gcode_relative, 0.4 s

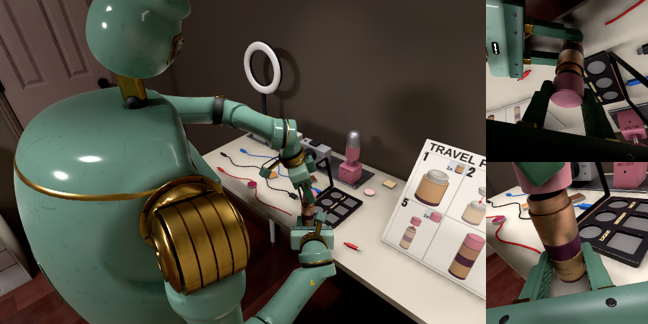R 446 15 27, 52 81 -27, 84 -54 0, 37. L 452 17 126, 30 -18 -94, 50 87 -1, 37. Base. Camera 7 -514 704, 35 75 -56, 87 -48 -9

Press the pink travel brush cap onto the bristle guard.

T1 G91 G1 X0.0 Y0.0 Z0.0 A0.0 B0.0 C0.0 S0.0
T2 G91 G1 X-2.9 Y1.9 Z-4.4 A0.5 B0.5 C0.0 S27.1
